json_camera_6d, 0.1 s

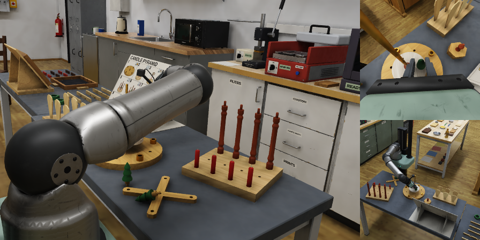R -182 -7 1191, -74 63 24, 4 -32 95, 27. Base. Camera 494, 5 -95 -31
{"arm": {"position": [-0.182, -0.007, 1.191], "rotation": [-0.671, -0.709, -0.214, 0.036, -0.320, 0.947], "gripper": 0.027}, "base": [0.000, 0.000, 0.000]}

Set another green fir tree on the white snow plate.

{"arm": {"position": [-0.163, -0.023, 1.185], "rotation": [-0.672, -0.709, -0.213, 0.037, -0.320, 0.947], "gripper": 0.027}, "base": [0.000, 0.000, 0.000]}
